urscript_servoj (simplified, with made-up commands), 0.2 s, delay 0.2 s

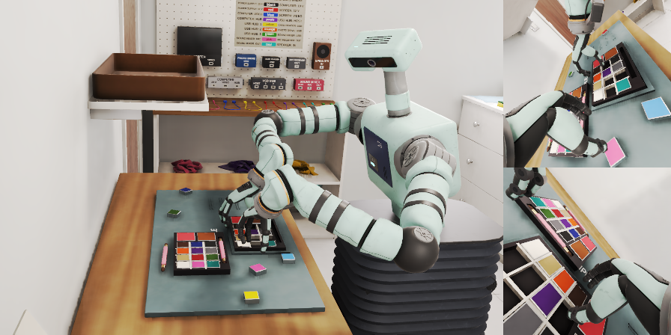R joints 98 23 -76 94 80 -104 122, 536 81 40, 0 -1 -100, 100 6 0, 46, tips 13 10 105, 18 69 105, 3 67 106. L joints 43 68 -14 106 117 -89 1, 520 273 74, 0 0 -100, -51 86 0, 46, tips 13 -10 105, 18 -68 105, 3 -69 105. Torso joints 150. Base. Camera 712 1386 626, -15 -94 -31, -99 14 5
right: servoj([1.7075, 0.4048, -1.3341, 1.6345, 1.3922, -1.8086, 2.1268])
right: rq_move(110)
right: set_thumb([0.013, 0.010, 0.105])
right: set_index([0.018, 0.069, 0.105])
right: set_middle([0.003, 0.067, 0.106])
left: servoj([0.7590, 1.1863, -0.2399, 1.8572, 2.0486, -1.5517, 0.0246])
left: rq_move(109)
left: set_thumb([0.013, -0.010, 0.105])
left: set_index([0.018, -0.068, 0.105])
left: set_middle([0.003, -0.069, 0.105])
set_torso([0.150])
set_base([0.000, 0.000, 0.0000])

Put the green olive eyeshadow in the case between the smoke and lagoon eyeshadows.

right: servoj([1.7051, 0.5082, -1.2942, 1.6881, 1.4200, -1.7925, 2.0385])
right: rq_move(106)
right: set_thumb([0.013, 0.009, 0.105])
right: set_index([0.018, 0.069, 0.106])
right: set_middle([0.003, 0.068, 0.106])
left: servoj([0.9895, 1.0019, -0.4547, 1.7996, 1.7658, -1.5238, 0.3390])
left: rq_move(108)
left: set_thumb([0.013, -0.009, 0.105])
set_base([0.000, 0.000, -0.0001])
